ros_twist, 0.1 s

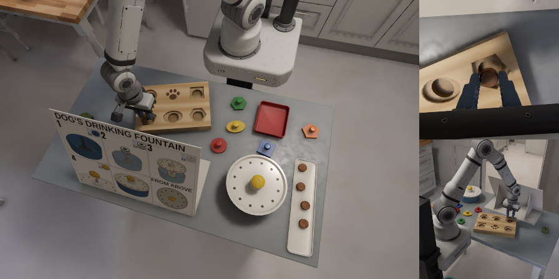R 439 -249 68, 0 0 -100, 3 -100 0, 27. Base. Camera 720 103 761, -34 -14 -93, -28 96 -5

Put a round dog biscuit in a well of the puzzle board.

twist: {linear: {x: -0.003, y: 0.003, z: -0.083}, angular: {x: 0.00, y: 0.00, z: 0.00}}
gripper: {position: 0.025}
cmd_vel: {linear: {x: 0.000, y: 0.000}, angular: {z: 0.00}}
